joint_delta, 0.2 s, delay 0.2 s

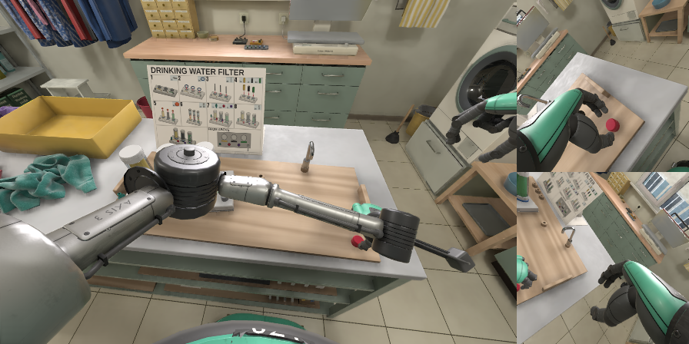R joints 84 89 -71 107 102 -63 -14, 458 -377 1130, 2 1 -100, 86 50 2, 44, tips 15 17 124, 24 76 125, 7 76 126, -10 40 66, -21 39 60. L joints 72 -9 -100 88 33 -79 86, 350 -226 911, 0 1 -100, -94 34 0, 38, tips 15 -21 124, 24 -73 125, 6 -74 125, -10 -40 65, -22 -39 59. Torso joints 335. Base. Head 7 45. Camera 99 9 1392, 67 9 -74, 12 -99 -1

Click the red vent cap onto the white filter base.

R500500500500500501500501t500499500m500500500r500500500l500499500 L487503502495484504496499t500500500i500500500m500501500r500500500l501500500 B500500500
